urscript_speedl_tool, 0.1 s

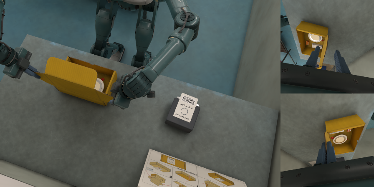R -420 907 390, 44 89 -13, 29 0 96, 2. L -93 856 283, -43 89 13, -29 0 -96, 40. Base. Camera 1080, 0 95 32, 100 0 0

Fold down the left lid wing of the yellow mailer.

speedl(in_tool([0.000, 0.000, 0.000, 0.00, 0.00, 0.00]), a=5) # right
rq_move(255) # right
speedl(in_tool([0.001, -0.005, 0.147, 0.00, 0.00, 0.00]), a=5) # left
rq_move(162) # left
set_base([0.000, 0.000, 0.00])
